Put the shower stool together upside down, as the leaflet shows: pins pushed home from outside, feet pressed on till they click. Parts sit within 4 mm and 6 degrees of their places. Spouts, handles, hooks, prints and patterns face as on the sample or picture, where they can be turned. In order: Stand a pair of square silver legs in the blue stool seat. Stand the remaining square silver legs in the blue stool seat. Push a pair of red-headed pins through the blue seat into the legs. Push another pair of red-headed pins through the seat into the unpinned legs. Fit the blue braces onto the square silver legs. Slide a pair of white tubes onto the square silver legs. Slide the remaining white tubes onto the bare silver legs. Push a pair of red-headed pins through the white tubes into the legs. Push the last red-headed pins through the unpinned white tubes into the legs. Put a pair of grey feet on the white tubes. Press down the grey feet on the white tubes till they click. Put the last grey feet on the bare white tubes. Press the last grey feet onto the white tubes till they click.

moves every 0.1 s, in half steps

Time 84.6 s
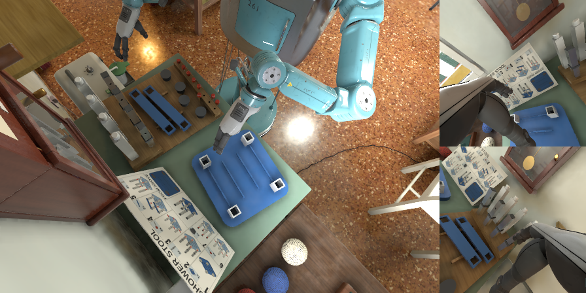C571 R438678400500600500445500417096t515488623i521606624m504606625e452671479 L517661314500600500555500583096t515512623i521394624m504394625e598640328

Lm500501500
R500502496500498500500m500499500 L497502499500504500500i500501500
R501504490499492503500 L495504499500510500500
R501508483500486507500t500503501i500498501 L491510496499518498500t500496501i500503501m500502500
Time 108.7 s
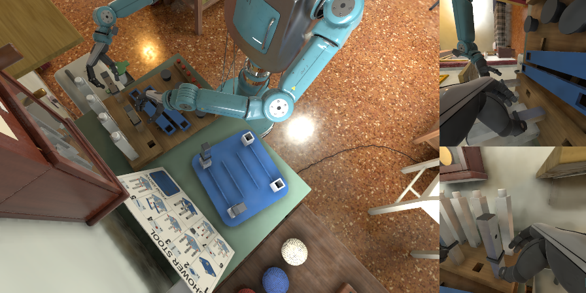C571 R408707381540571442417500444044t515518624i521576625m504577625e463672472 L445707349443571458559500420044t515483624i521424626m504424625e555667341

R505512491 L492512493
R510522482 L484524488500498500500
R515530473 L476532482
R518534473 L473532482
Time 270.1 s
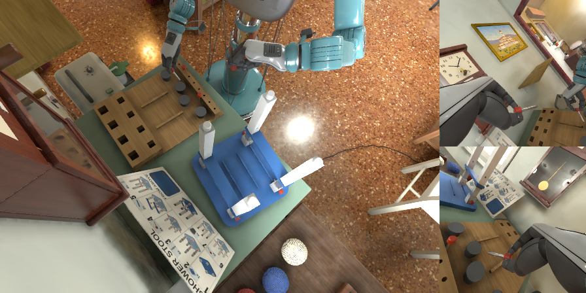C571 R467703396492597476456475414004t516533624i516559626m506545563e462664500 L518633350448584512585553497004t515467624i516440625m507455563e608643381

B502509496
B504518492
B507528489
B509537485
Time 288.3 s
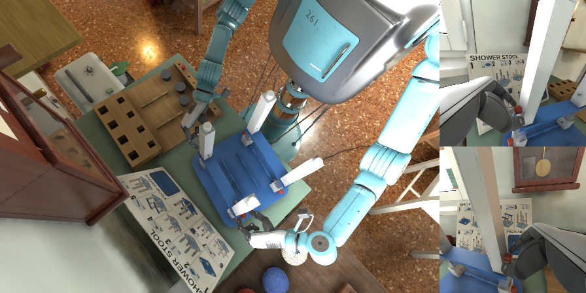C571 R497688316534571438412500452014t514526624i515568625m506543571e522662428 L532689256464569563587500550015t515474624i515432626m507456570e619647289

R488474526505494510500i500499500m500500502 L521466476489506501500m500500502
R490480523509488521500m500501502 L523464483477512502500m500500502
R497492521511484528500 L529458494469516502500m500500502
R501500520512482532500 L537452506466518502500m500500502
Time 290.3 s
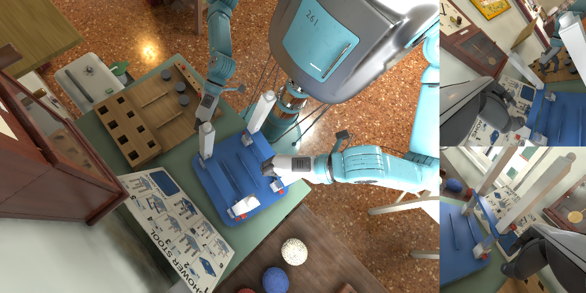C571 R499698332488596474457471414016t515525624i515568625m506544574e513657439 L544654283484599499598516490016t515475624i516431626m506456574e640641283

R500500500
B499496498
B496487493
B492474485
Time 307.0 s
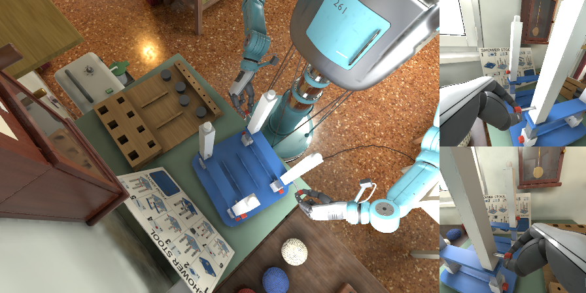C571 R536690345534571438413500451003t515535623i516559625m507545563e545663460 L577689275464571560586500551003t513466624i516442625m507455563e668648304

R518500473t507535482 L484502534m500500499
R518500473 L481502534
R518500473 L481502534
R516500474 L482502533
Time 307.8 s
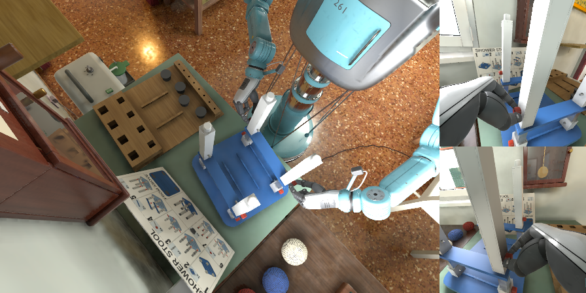C571 R539690339534571438412500452003t515535623i516559625m507545563e548665453 L572689282464572560586500552003t513466624i516442625m507455562e669649306

R512502487497498497500
hold
hold
R510502493 L496502513
R504502498 L499502507
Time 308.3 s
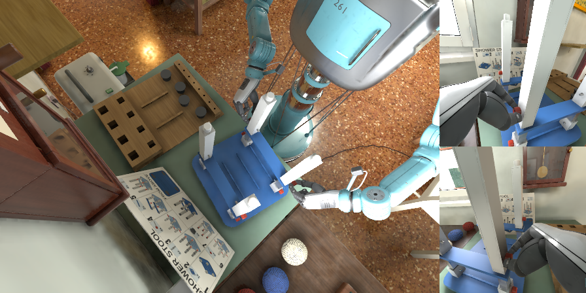C571 R539690339534571438412500452003t514535623i516559625m507545563e548666453 L573689282464572560586500552003t513466624i516442625m507455562e669649306

R500502500e490496504 L501502501
R497502503t504527488i506472486 L503502497t505472488i506528486
R497502503t501510497i502490497 L504502496t501490497i502510497
Rt500499500i500501500 Lt499500500i500499500
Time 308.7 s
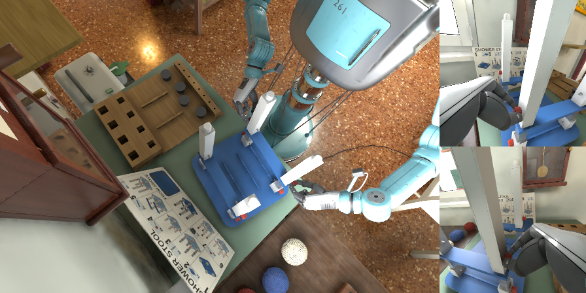C571 R539690339535570438413500451004t515534624i516560625m507545563e546665454 L573689281464571561586500551004t514467624i516441625m507455562e669649306

Ri500501500 Lt499501500i500499500
Rt500499500i500502500 Lt499502500i499499500
Rt500499500i500502500 Lt500502499i500499499
Rt500495500i500505500m500500502 Lt500505500i500495500m500500502
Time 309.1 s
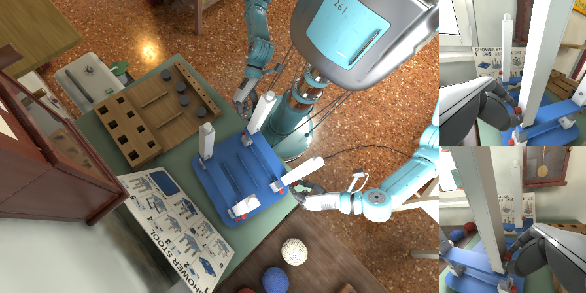C571 R539690339535570438413500451007t515531624i516562625m507545563e546665454 L573689281464571561586500551007t513469624i515439625m507455562e669649306

Rt500494500i499505500m500501504 Lt501505500i500493500
Rm500499505 Lm500501507
Rm500498507 Li500498500m500501504
R499498501t501500501 L500498497t501500500m500501508
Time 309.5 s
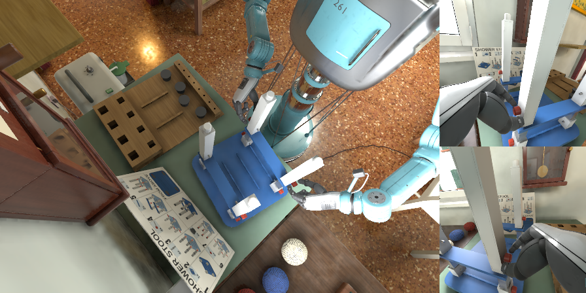C571 R539690339535570438413500451015t514526624i515567626m507544569e546665454 L573689281464571561586500551015t514474624i515432625m507456568e669649306

R493486513 L505486489m500501504
R486476523501500501500m499500502 L515474478499500499500m500501504
R484478526507494507500m499500502 L538462475491500492500m500500502
R483488520512488514500m500500502 L558460483483500483500
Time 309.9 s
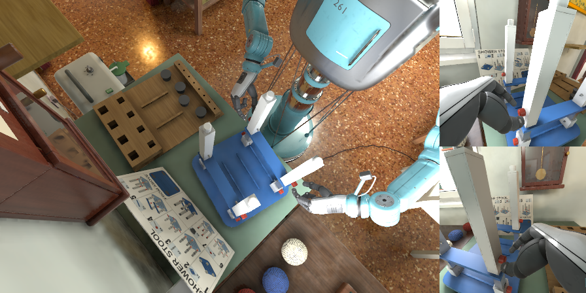C571 R536686343534572440414499450014t515526625i515568626m506543573e543663457 L577685277466573559586499551014t515474624i516432625m507457573e672646303

R486508509515486517500 L573478517478502482500m499499502
R489526500517486517500 L576500556478506482500e596452504
R490534496516486515500 L568518585483508486500
R493534493513488512500 L554526596487510488500
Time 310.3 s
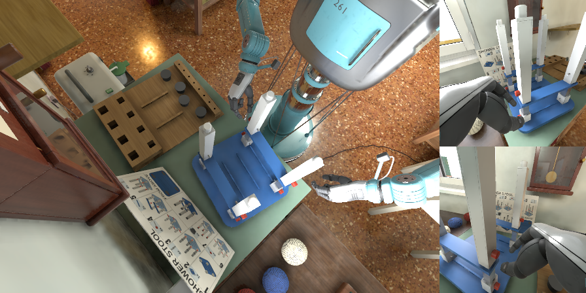C571 R534691344531582452419495441014t515526625i515568626m507543574e538660455 L593684286477585548587496549014t515474624i516432625m506457574e690637304

R493534493512490511500 L542532601490512490500
R493532490512490511500 L535536603491512492500
R494530492512490511500 L528538604491512495500
R494526494509492511500 L519538604493514496500
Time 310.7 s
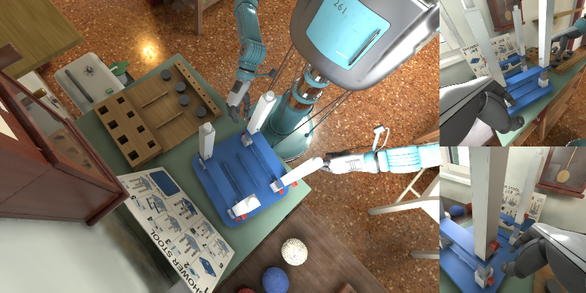C571 R532698343527588461425494435014t515526625i515568626m507543574e536659451 L601691307486590542591494542014t515474624i516432625m506457574e700634308

R494522497509492508500 L511538599494514494500
R494518497509492508500 L503534589496512496500
R496512499507494507500 L499526568497510497500
R497508500 L498518545499508499500
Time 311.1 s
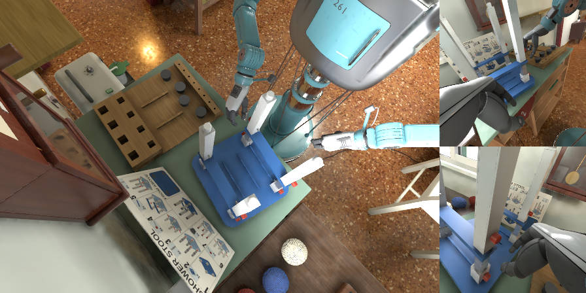C571 R531702343524592468429494430014t515526625i515568626m507543574e535658449 L602698326492591540594493534014t515474624i516432625m506457574e700641315

R497502500501500501500 L498508523499504499500
hold
hold
hold
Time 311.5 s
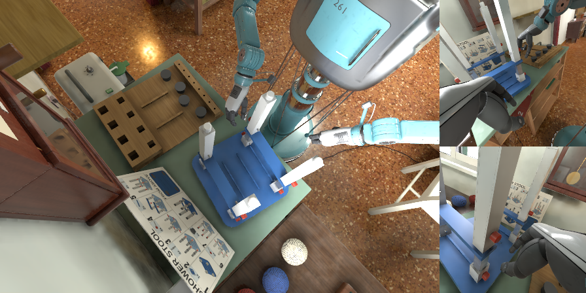C571 R531702343523592468429494430014t515526625i515568626m507543574e535658449 L602699329493592540594493532014t515474624i516432625m506457574e700642316

hold
hold
R499500501
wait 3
B501497499
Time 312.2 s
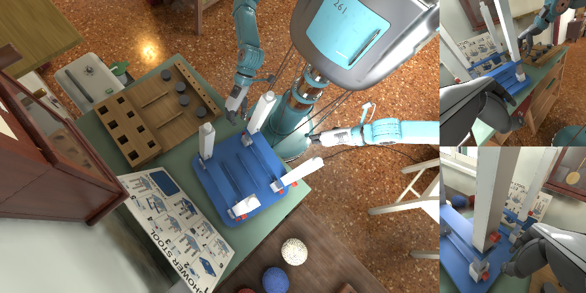C571 R531702343523592468429494430014t515526625i515568626m507543574e535658449 L602699328493592540594493532014t515474624i516432625m506457574e700642316

B502489497
R499500501 B505478494
B507467491
B509457487
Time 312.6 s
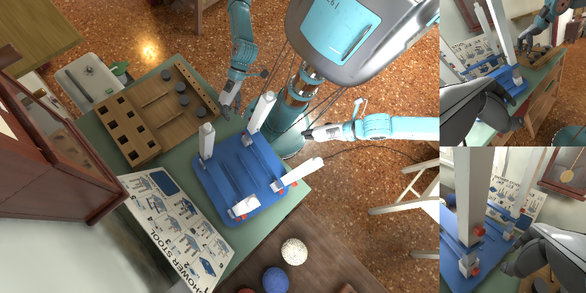C571 R523702350522592468427494431014t515526625i515568626m507543574e528658456 L594699334494591540595493531014t515474624i516432625m506457574e691642320

B511449485
B512443484
L499500501 B513439482
B513437481
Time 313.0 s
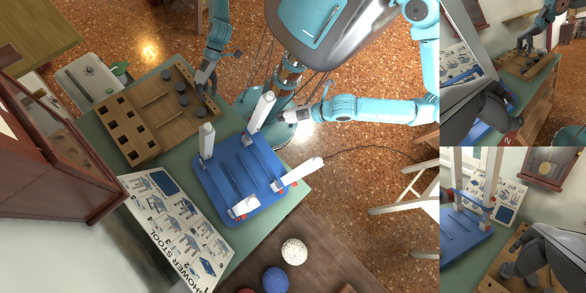C571 R500702370521592467424494435014t515526625i515568626m507543574e511658476 L570699351496592540596493526014t515474624i516432625m506457574e667642332

B513437481
B513439482
B513443484
B511449485
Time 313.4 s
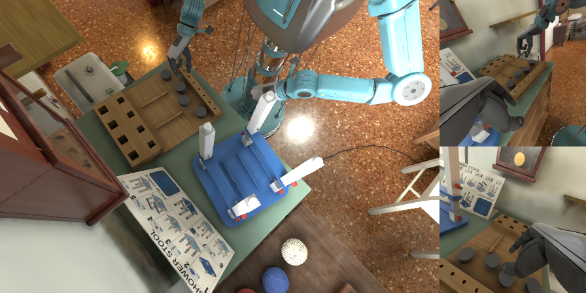C571 R476702394519592466421494439014t515526625i515568626m507543574e493658499 L545699371498592540598493521014t515474624i516432625m506457574e641642347

B509456487
B507466490
B505477493
B503488496
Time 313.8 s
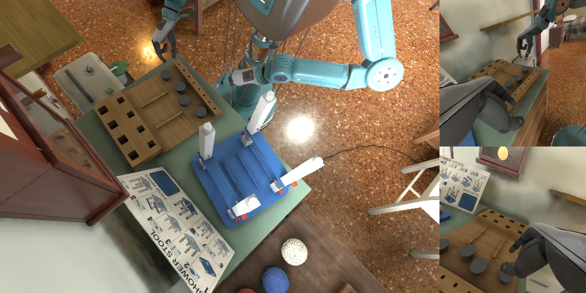C571 R463702409518592465419494442014t515526625i515568626m507543574e483658513 L531699384500592540598492518014t515474624i516432625m506457574e626642356

hold
hold
hold
hold
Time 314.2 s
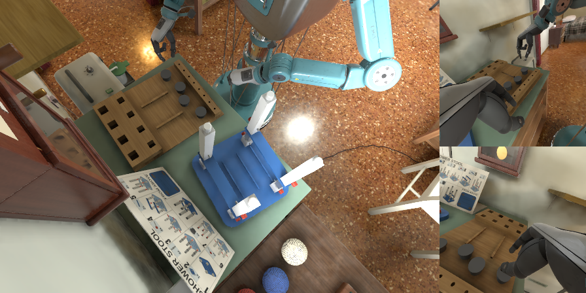C571 R462702409518592465419494442014t515526625i515568626m507543574e483658513 L531699384500592540598493517014t515474624i516432625m506457574e625642357

hold
hold
hold
hold
Lt500504501i500495501m500500504
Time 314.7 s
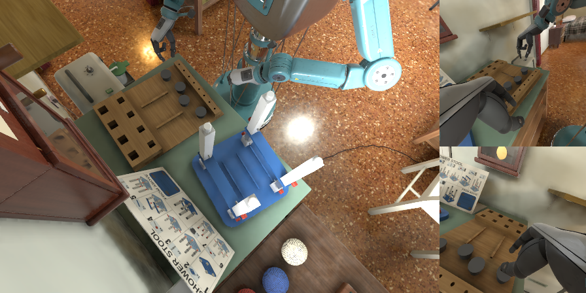C571 R462702409518592465419494442014t515526625i515568626m507543574e483658514 L530699384500592540598493517014t515474624i516432625m506457574e625642357

Lt500516502i500483502m499496520
Lt500529501i501471500m498475542
Lt501532499i505471498m499452544
Lt501524497i504481497m499443528
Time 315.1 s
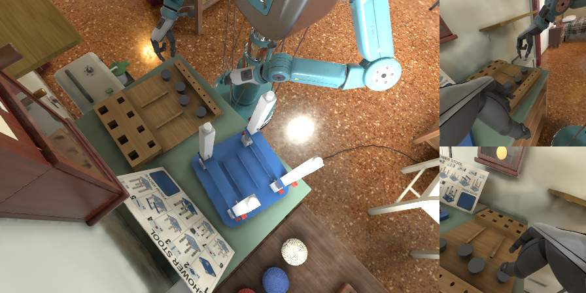C571 R462702409518592465419494442014t515526625i515568626m507543574e483658514 L530699384500592540598493517065t515500626i517404626m504435617e625642357

Li504490498m500465510
Lm500480500
hold
hold
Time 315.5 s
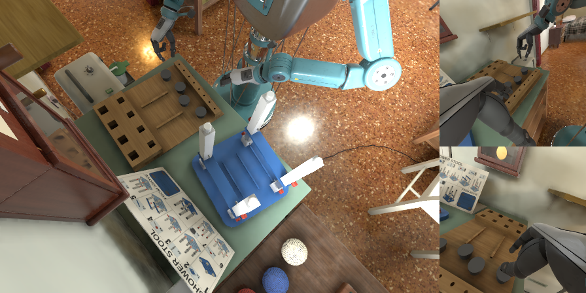C571 R462702409518592465419494442014t515526625i515568626m507543574e483658514 L530699384500592540598493517096t515512623i521394624m504395625e625642357

Rt500496500i500505501m499500504
Rt499484502i501517502m499502520
Rt500471500i501529500m497522542
Rt500468498i504529498m497555545
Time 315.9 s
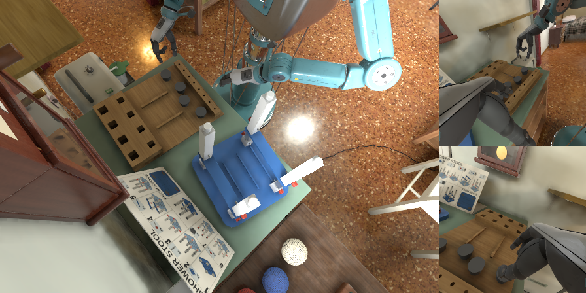C571 R462702409518592465419494442039t515512627i515585628m505546597e483658514 L530699384500592540598493517096t515512623i521394624m504394625e625642357

Rt501476496i506521496m499554529
Rt500487497i505510498m501539509
Rm501518500
hold
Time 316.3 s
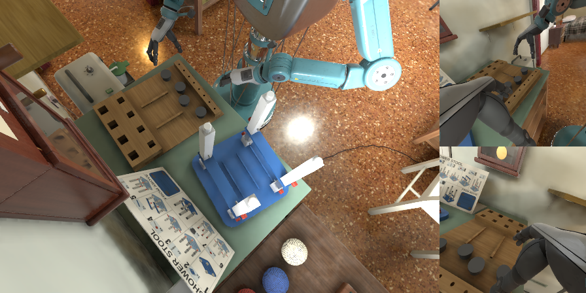C571 R462702409518592465419494442096t515488623i521606624m504602626e483658514 L530699384500592540598493517096t515512623i521394624m504394625e625642357

hold
hold
R498506499503498502500t500502501i500499501m500499500 L482506497497500500500m500501500
R497512498507494505500t500505502i500498501m500497500 L465514495493502500500t500493502i500504502m500503501
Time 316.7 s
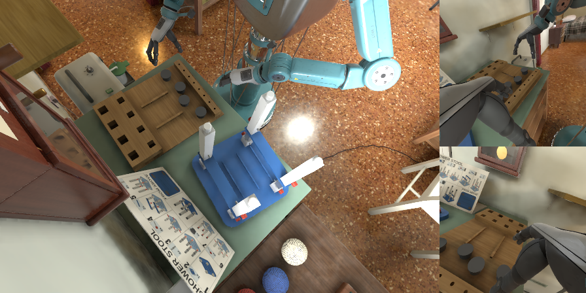C571 R462702409518592466419494442096t515488623i521605624m504606625e483658513 L529700384500592540598493517096t515512623i521394624m504394625e624643357

R495518497508492506500t500507502m500499500 L449518493491502499500t500498501i500502501
R495520497510492507500t500515503i500495502m500497501 L441522493488502499500t500493502i500505501m500505500
R496522495511492508500t500503500i500496500m500496500 L439522494486502500500t500482503i500512503m500509500
R496520495511492508500t500505501i500495501m500497500 L440524492486502500500t500495500i500505500m500503499
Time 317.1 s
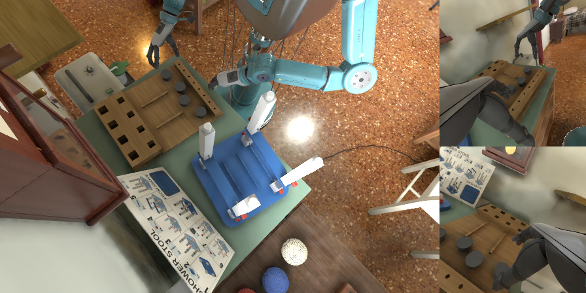C571 R461707409515595473423494437086t515499626i521599626m504602626e481658510 L518704382501595532598494516087t515503626i521402626m504400625e613653360

R496522495511492508500t500516501i500489502m500494500 L440524492487502501500i500502499m500504500
R495522497511492508500t500501499i500503498m500497500 L439524494487502501500t499504498m500504500
R495520497510490507500i500502498m500496500 L439522497487502501500t500499499i500502499
R495520497510490507500t500494498i500503497m500496500 L439522497486502500500t500493501i500505501
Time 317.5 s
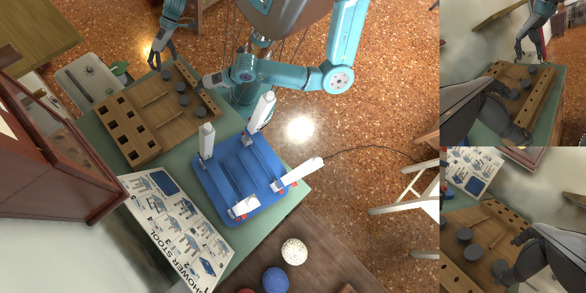C571 R460711408511598482427495432077t515503625i521593628m504597626e481657507 L505710381501597523599495515081t515501624i521405625m504405625e600659363

R495522497511492508500t500500499m500496500 L440524495486502500500t500499500i500502500m500502500
R495522497511492508500t500504500i500496499m500495500 L440524495484502501500t500496500i500505500m500505500
R496520495510490507500t500504500m500496500 L440524495486504503500i500503500
R495520497510490507500t500505500i500496500m500495500 L440524495486504503500i500504500m500505500
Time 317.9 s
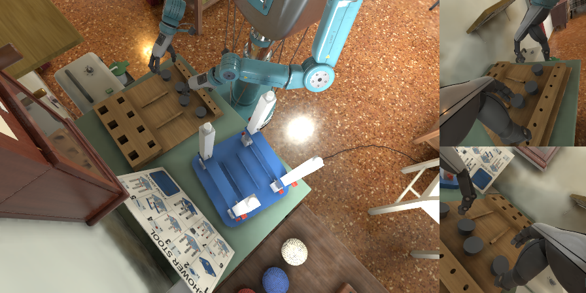C571 R459716408506599490432497427072t515504624i521589626m504591626e480656503 L492715379502599513599497514071t515496625i521410626m504410625e587662367

R495522497511492508500t500504500i500497500m500495500 L442524496484502501500t500497500i500504500m500505500
R495520497511492508500t500504500i500497500m500495500 L445524496484502501500t500497500m500505500
R498518496510492507500t500504500i500496500m500495500 L452520496486502503500t500496500i500504500m500504500
R497514498507494505500t500506500m500498500 L461516497489502502500i500503500
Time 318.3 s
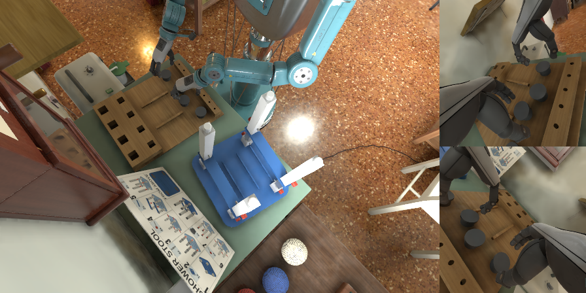C571 R458720408501600498437500422062t515509624i521585626m504586626e480656499 L481720378501600503599499512063t515493625i521414626m504415625e576663371

R498508499t501519498i500489499m500494499 L478510500t500497500m500502500
R500502500502500501500t500503500i500498500m500498500 Lt500487499i500508499m500505499
R500500500t500495500i500502500m499500500 L502500501499500502500t500499500i500501500m499500500
Rm500502500 Lm500499500
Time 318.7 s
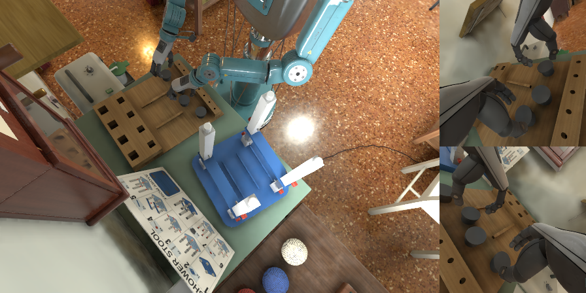C571 R457721407500600500438500422051t515516624i521581626m504582625e480656497 L478721378500600500599500511050t515485624i521420625m504419625e573663373

Rm500501500 Lt500505500
R500508500 L500508497m500499500
R500520500 L500522497i500499500
R502534501 L500534500
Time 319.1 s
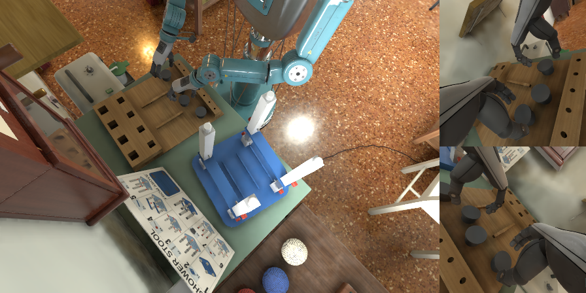C571 R457723407500600500438500422058t515510624i521583626m504583625e481656497 L478723377500600500599500511057t515490624i521417626m504417625e573663373

R500542500 L502540501
R500542500 L502540501
R500536500 L501536498
R502524501 L500524500
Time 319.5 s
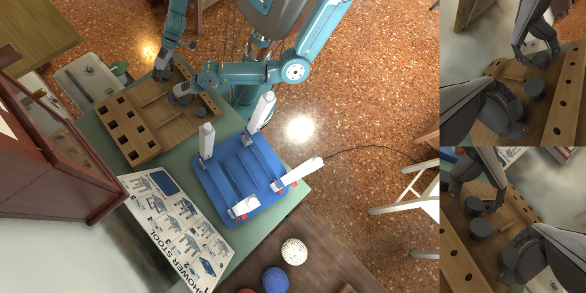C571 R457731407500600500438500422058t515510624i521583626m504583625e483658494 L478731377500600500599500511058t515490624i521417626m504417625e572664375

L500510500
R500502500
hold
Rt500507500i500495500m500494500 Lt500494500i500505500m500506500
Rt500512500i500489500m500489500 Lt500489500i500511500m500511500
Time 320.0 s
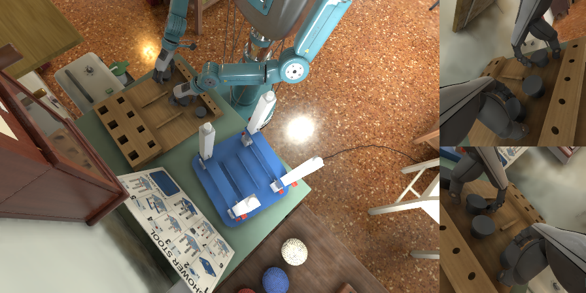C571 R457733407500600500438500422056t515511624i521582626m504582625e484658494 L478732377500600500599500511056t515489624i521418626m504418625e572664376

Rt500512500i500488500m500488500 Lt500488500i500512500m500512500
Rt500511500i500488500m500488500 Lt500489500i500512500m500512500
Rt500508500i500494500m500495500 Lt500491500i500506500m500505500
Rt500503500i500495500m500495500 Lt500501500m500505500
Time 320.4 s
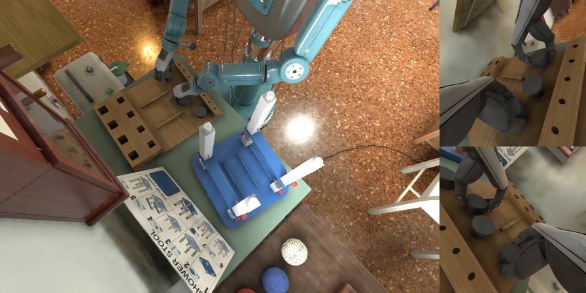C571 R457733407500600500438500422031t515524625i521569626m504569626e484658494 L478732377500600500599500511031t515477625i521430626m504431626e572664376

Rt501511497i500491497m500496498 Lt501488497i500510497m500504498
Rt502526491i499481494m500491496 Lt502473491i499519494m500509497
Rt504537484i499475490m500487494 Lt504462484i499525490m501511495
Lt504464485m501511495
